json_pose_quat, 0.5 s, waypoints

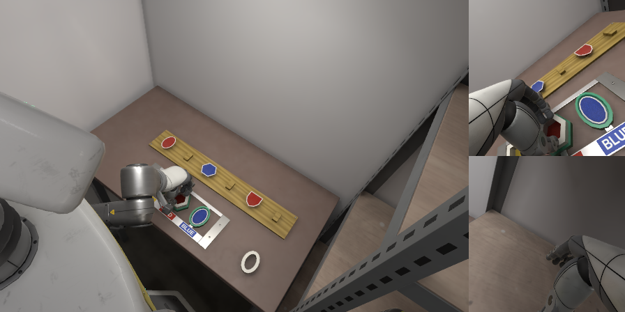R 578 -456 219, 0 0 -100, 100 0 0, 104, tips 9 -10 133, 25 112 135, 7 113 135, -11 113 131. L 374 189 40, 0 0 -100, -99 -13 0, 29, tips 15 -28 134, 25 -73 135, 7 -74 135, -11 -44 71. Camera 117 -184 869, 48 36 -80, 70 -70 10
{"right": {"position": [0.578, -0.456, 0.219], "rotation": [0.001, -0.707, -0.707, 0.000], "gripper": 0.104, "thumb": [0.009, -0.010, 0.133], "index": [0.025, 0.112, 0.135], "middle": [0.007, 0.113, 0.135], "ring": [-0.011, 0.113, 0.131]}, "left": {"position": [0.374, 0.189, 0.040], "rotation": [0.000, 0.750, -0.661, -0.001], "gripper": 0.029, "thumb": [0.015, -0.028, 0.134], "index": [0.025, -0.073, 0.135], "middle": [0.007, -0.074, 0.135], "ring": [-0.011, -0.044, 0.071]}}

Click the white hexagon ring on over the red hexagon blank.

{"right": {"position": [0.578, -0.456, 0.220], "rotation": [0.001, -0.707, -0.707, 0.001]}, "left": {"position": [0.373, 0.189, 0.022], "rotation": [0.002, 0.751, -0.660, -0.001], "gripper": 0.014, "thumb": [0.015, -0.034, 0.132], "index": [0.025, -0.072, 0.135], "middle": [0.007, -0.071, 0.134], "ring": [-0.011, -0.044, 0.069]}}
